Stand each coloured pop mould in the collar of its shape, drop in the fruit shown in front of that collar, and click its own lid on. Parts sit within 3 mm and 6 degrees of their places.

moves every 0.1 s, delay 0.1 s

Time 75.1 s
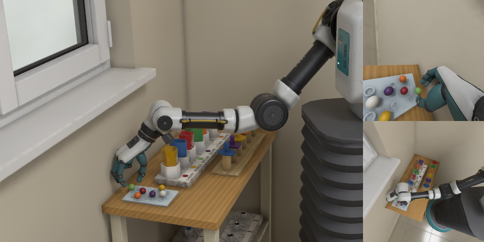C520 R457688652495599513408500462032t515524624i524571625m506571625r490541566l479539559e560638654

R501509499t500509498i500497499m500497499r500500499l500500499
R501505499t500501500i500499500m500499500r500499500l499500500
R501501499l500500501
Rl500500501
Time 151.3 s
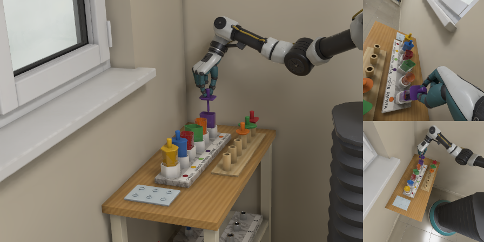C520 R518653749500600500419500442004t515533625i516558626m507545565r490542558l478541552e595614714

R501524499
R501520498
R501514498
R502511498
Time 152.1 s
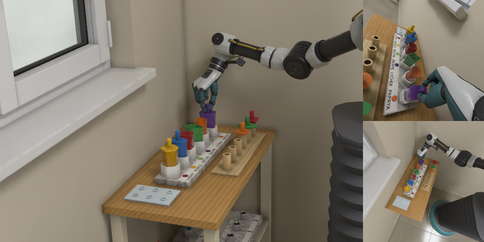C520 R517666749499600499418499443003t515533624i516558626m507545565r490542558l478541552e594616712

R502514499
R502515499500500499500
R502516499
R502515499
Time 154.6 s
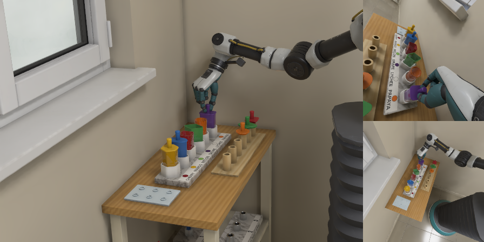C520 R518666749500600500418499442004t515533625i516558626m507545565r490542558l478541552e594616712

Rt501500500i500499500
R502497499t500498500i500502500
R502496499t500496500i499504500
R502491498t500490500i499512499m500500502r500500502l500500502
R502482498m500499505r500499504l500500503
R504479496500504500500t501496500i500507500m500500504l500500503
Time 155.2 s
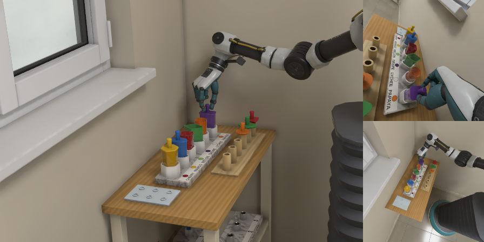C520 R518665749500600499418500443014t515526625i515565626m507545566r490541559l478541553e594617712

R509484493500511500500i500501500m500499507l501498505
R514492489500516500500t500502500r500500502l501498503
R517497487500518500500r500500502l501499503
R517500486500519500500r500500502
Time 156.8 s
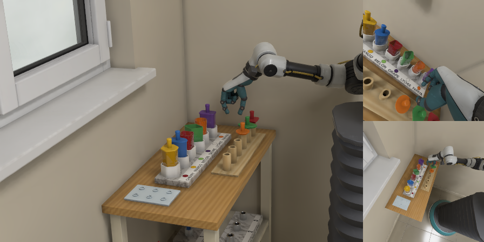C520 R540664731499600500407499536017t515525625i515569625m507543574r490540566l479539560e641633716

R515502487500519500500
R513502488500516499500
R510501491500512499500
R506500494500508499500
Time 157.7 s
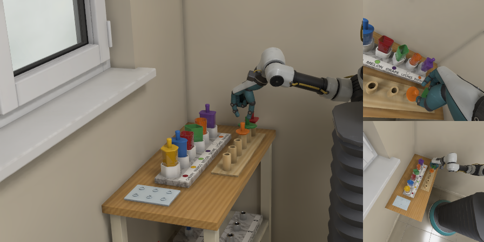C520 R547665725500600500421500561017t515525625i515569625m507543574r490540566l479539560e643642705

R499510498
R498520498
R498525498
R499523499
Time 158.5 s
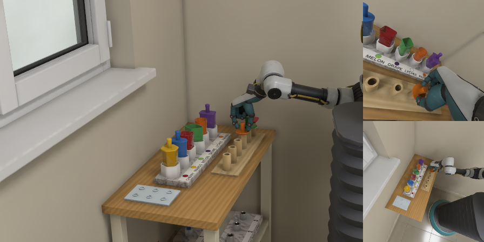C520 R547676725500600500421500561017t515525625i515569625m507543574r490540566l479539560e644647699

hold
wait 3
R499499500
R498499500
hold
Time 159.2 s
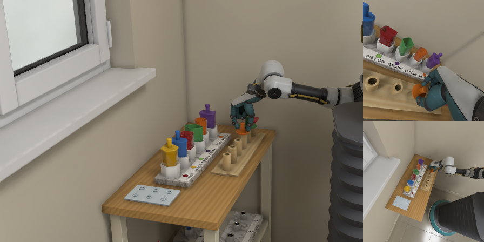C520 R547676725500600500420500561017t515525625i515569625m507543574r490540566l479539560e644647699

hold
hold
Rt500506500i500495500
hold
Rt500506500i500494500
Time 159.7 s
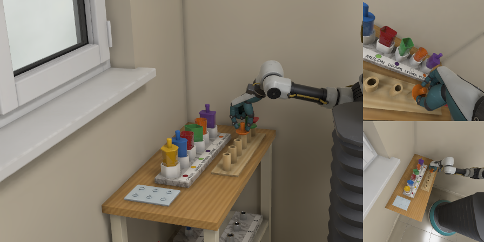C520 R546676726500600500420500561013t515527625i515567626m507543574r490540566l479539560e643647699

Rt500505500i500494500
Rt500505500i500494500
Rt500505500i501494500
hold
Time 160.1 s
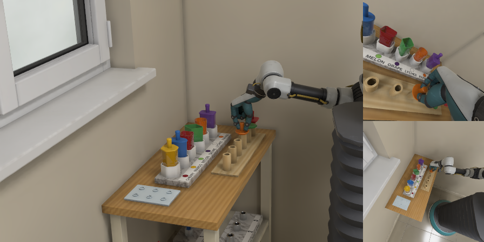C520 R546676726500600500420500561004t515533625i515561626m507543574r490540566l479539560e643647699

Rt501505498i501495498l500500499
Rt501508497i501492497m500500497r500500497l501500497
hold
Rt500509498i501491498m500500497r500500497
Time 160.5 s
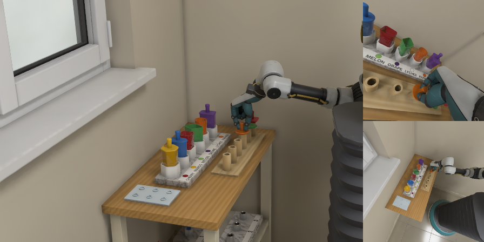C520 R546676726500600500420500561003t515534624i516559626m507543573r490540564l479539558e643647699

Rm500500497r500500497l500500498
R500492499m500500497l500500498
R501480498
R500469498t501509497m500500497r500500497l501501498
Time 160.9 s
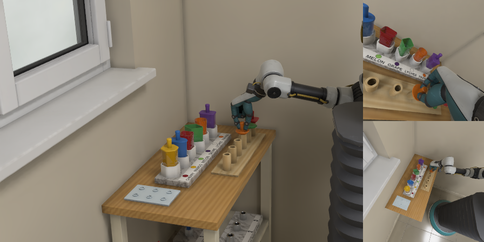C520 R546674725500600500420500561002t515534625i516559626m507543569r490540561l479539556e643647699

R500463499
R497458500500501500500
R492455501500502500500m500501498r500501498l500501498
R480457503500504500500
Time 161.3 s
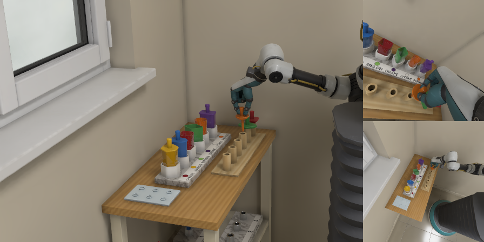C520 R546660726500600500421500561002t515534624i516559626m507544567r490540559l479540554e642641707

R467464506500507499500
R455475508500509499500m500500499r499501499
R448486510501511500500
R447496510501511500500
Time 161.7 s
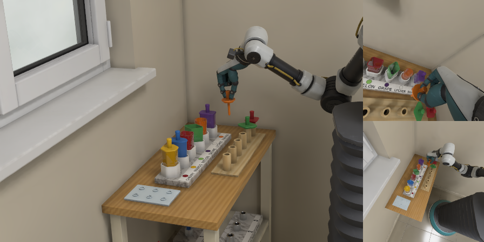C520 R532647729500600499427500569003t515534624i516559626m507545565r490542557l479541552e620643701

R450502510501511500500
R459505508501509500500
R471509506501506500500
R484508503501504500500
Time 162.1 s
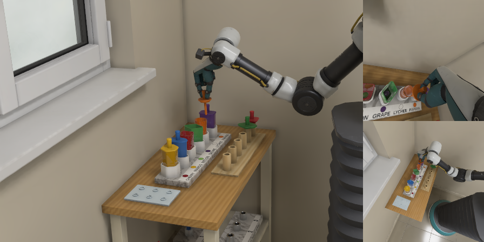C520 R514648733501600499437501578003t515534624i516559626m507544565r490542557l479541552e596639688

R494505501
hold
R501499499501500501500
hold
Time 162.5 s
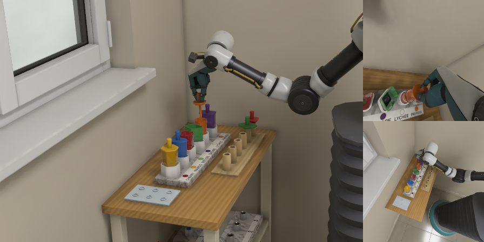C520 R511651734501600500439500579003t515534624i516559626m507544565r490542557l479541552e592637686

R501498499
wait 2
R502498499
hold
R502497499
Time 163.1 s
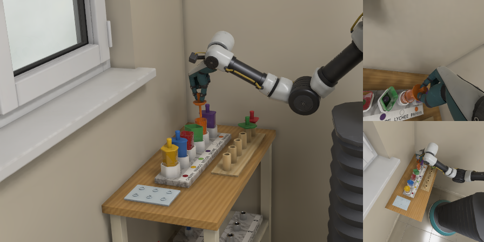C520 R511651734500600500439500579003t515534624i516559626m507544565r490542557l479541552e592638686

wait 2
R501498499
R501500499
R501506499t502508498i502490497r500501500
R501514498
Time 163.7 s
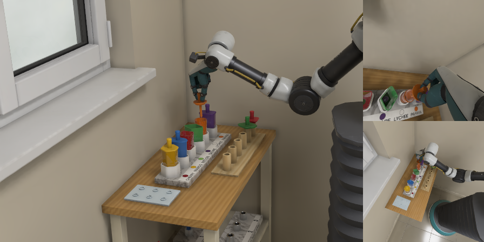C520 R511651734500600501439500579003t515534624i516559626m507544565r490542557l479541552e593638686

R501522498
R501525498
R501523499
R501518499500500501500
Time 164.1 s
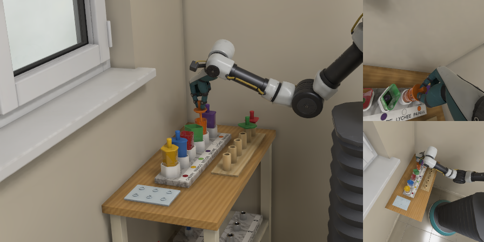C520 R511659734500600500439500579003t516534625i516559626m507544565r490542557l479541552e595640685

R501514499
R501511498
R501510498
R501510499
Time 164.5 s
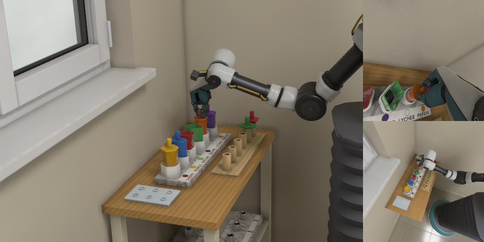C520 R511666734499600500439499579003t516534625i516559626m507544565r490542557l479541552e597642684

R501512499
R501515499
R501516499
R501517499
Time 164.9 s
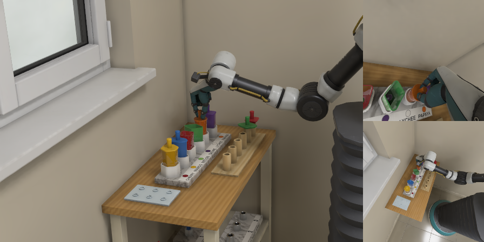C520 R511666734498600501439498579003t516533625i516558626m507544565r490542557l479541552e597642684

R501517499
R501516498
R501510498
R501503498
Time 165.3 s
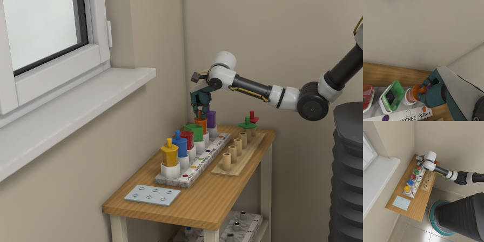C520 R511667734498600501439498579003t516533625i516558626m507544565r490542557l479541552e597642684

R501495498
R501488498
R501482498
R501480498t500510497i501492497
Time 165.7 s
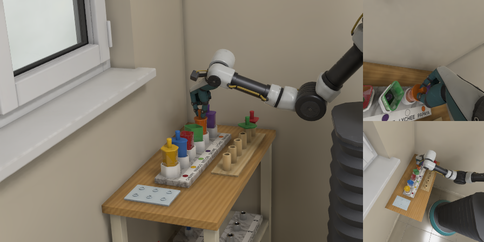C520 R511665734499600500439500579003t516533625i516558626m507544565r490542557l479541552e597642684

R502486498
hold
hold
hold
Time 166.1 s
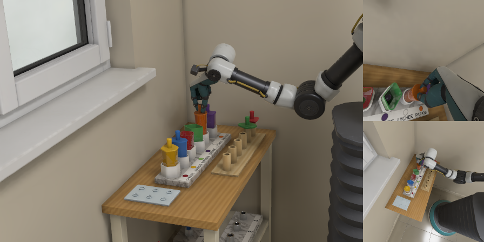C520 R511661733499600500439499579003t515534625i516559626m507544565r490542557l479541552e596641685

R500505499
R501512499
R501515498
R501512498
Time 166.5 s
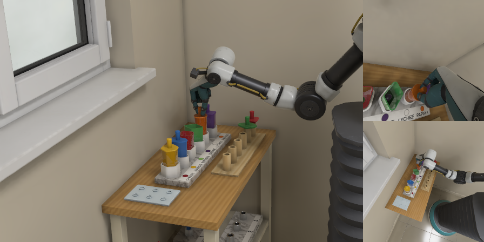C520 R511664734500600500439499579003t515534624i516559626m507544565r490542557l479541552e597641684

hold
R501502499
hold
hold
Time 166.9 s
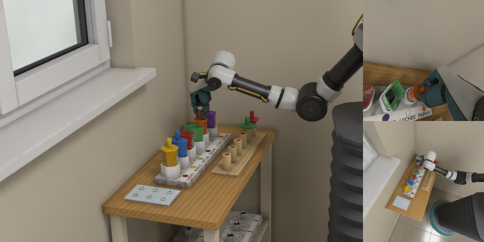C520 R511666734499600501439499579003t515534624i516559626m507544565r490542557l479541552e597642684

hold
Rt500504499i500496499
R501499499t501500500i500499500
R501498499t500498500i500502500
R501495499t500496500i500504500
R501488499t500491500i500510500m500500502r500500502l500499502
R503479499i499509500m500501504r500500503
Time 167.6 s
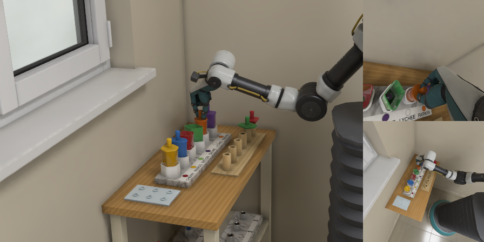C520 R511666734500600500439500579007t515531625i516562626m507544565r490542557l479541552e597642684

R515477501500502500500t500495500i499506500m499501504r500500504l500498505
R530480503500505500500m499500506r500498506
R545487506500508500500m500499503r500497504l500499504
R552492507500510500500m500500502r500498503
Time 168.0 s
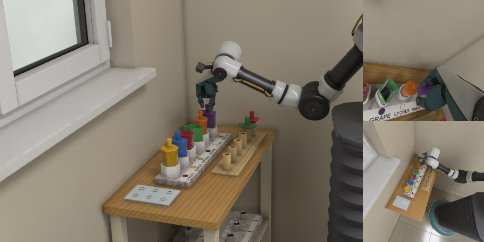C520 R519658735499600500443499582018t515524625i515570626m506545570r490541563l478539557e600642687

R556497508500510499500m500500502r500500502l501500502
R556500508500510499500
R553506507500510499500
R547512506499509499500m500500501
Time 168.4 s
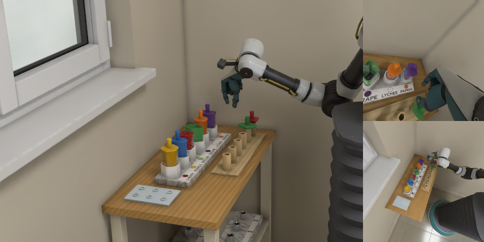C520 R541658738499600501455499589018t515524625i515570626m506544573r490540566l479539559e620645697

R533517504499506499500m500499501
R518517502500503500500
R507511500m500500501
R501503499m500500501
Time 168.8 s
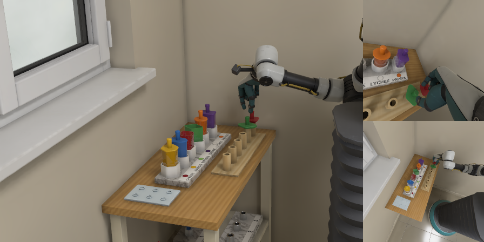C520 R552665740500600500462500592017t515524625i515570626m506543574r490540566l479539559e637643705

hold
hold
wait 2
R500499499
R499499499
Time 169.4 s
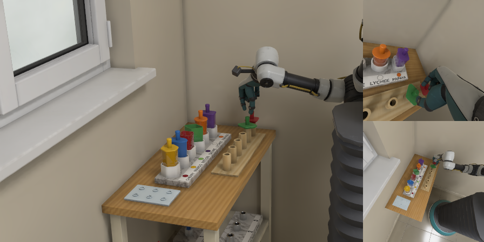C520 R553665740500600500462500592017t515524625i515570626m506543574r490540566l479539559e638643705

R499500498
R499499498
hold
hold
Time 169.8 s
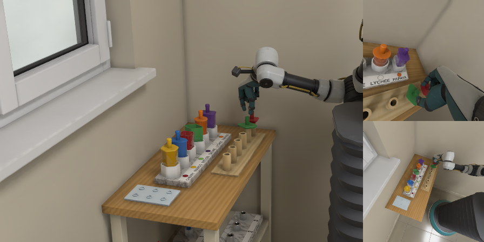C520 R552665740500600500462500592017t515524625i515570626m506543574r490540566l479539559e638643704

R500510499
R499521499
R500526498
R500521498500500500500
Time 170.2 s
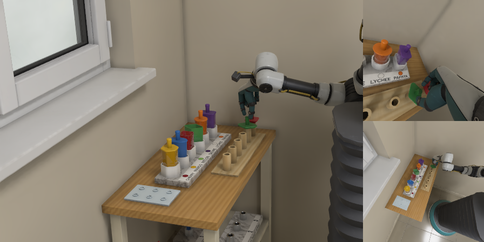C520 R552671740500600500461500592017t515524625i515570626m506543574r490540566l479539559e638645702

R500513499
hold
hold
hold
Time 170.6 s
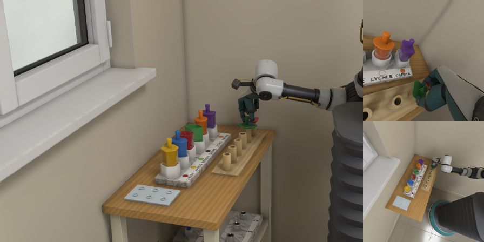C520 R552676740500600500461500592017t515524625i515570626m506543574r490540566l479539559e639647699

Rt500506500i500493500
hold
Rt500506500i500493500
Rt500505500i501493500
Rt500505500i501493500
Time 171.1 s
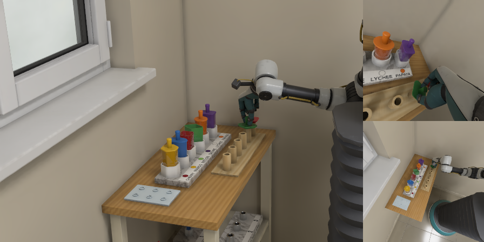C520 R552676740500600500462500592008t515530625i515563626m506543574r490540566l479539559e639647699

Rt500505500i501493500
Rt500502499i500496499
Rt500506498i501493497m500500498r500500499l500500499
Rt501508497i502491496m500500497r500500497l500500497
